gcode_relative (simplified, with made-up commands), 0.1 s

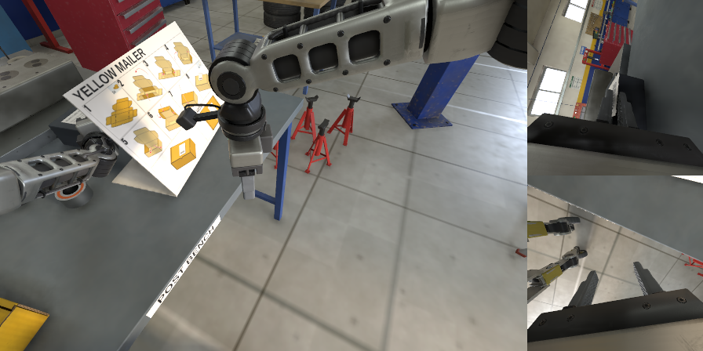R 416 32 148, 2 0 -100, 99 14 2, 64. L 691 477 76, 88 45 -12, -8 -11 -99, 10. Base. Head 0 49. Camera 118 0 498, 66 0 -75, 0 -100 0

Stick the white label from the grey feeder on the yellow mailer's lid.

T2 G91 G1 X0.0 Y0.0 Z0.0 A0.0 B0.0 C0.0 S7.2
